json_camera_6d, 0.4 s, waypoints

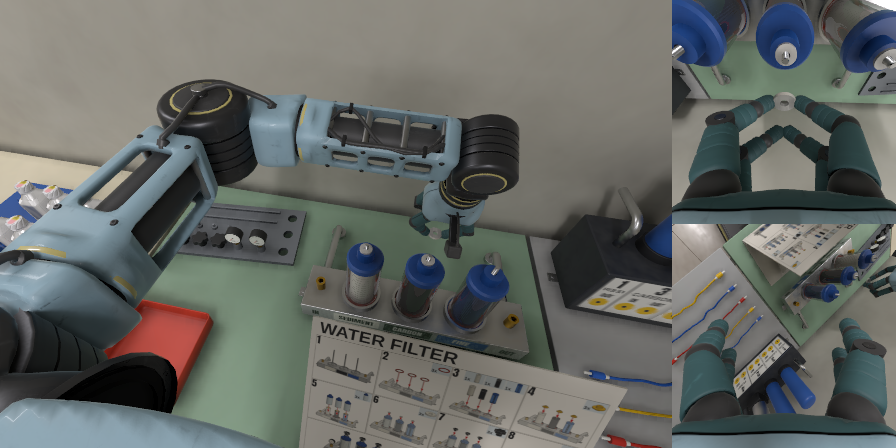R 530 139 213, -37 33 87, -59 -80 6, 112, tips 19 -66 131, 19 66 131, -19 66 131, -19 -66 131. L 178 -3 551, 7 32 94, -98 -14 12, 17, tips 18 17 131, 19 -16 131, -19 -7 127, -19 6 127. Base. Head 25 50. Camera 1508, 0 -64 -76
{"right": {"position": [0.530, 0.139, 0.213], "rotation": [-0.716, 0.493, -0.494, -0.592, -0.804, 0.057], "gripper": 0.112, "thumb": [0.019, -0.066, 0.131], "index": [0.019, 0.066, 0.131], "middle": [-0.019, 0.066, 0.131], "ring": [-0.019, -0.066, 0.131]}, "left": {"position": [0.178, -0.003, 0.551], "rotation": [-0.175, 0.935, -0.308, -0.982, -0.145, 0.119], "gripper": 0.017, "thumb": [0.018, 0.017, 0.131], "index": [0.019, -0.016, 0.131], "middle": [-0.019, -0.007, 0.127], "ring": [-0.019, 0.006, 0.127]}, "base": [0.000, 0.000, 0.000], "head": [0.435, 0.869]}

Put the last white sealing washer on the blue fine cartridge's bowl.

{"right": {"position": [0.529, 0.139, 0.213], "rotation": [-0.716, 0.492, -0.495, -0.592, -0.804, 0.055], "gripper": 0.112, "thumb": [0.019, -0.066, 0.131], "index": [0.019, 0.066, 0.131], "middle": [-0.019, 0.066, 0.131], "ring": [-0.019, -0.066, 0.131]}, "left": {"position": [0.272, 0.031, 0.522], "rotation": [-0.199, 0.931, -0.305, -0.976, -0.162, 0.142], "gripper": 0.003, "thumb": [0.018, 0.010, 0.129], "index": [0.019, -0.004, 0.126], "middle": [-0.019, -0.007, 0.127], "ring": [-0.019, 0.005, 0.127]}, "base": [0.000, -0.001, 0.000], "head": [0.432, 0.870]}
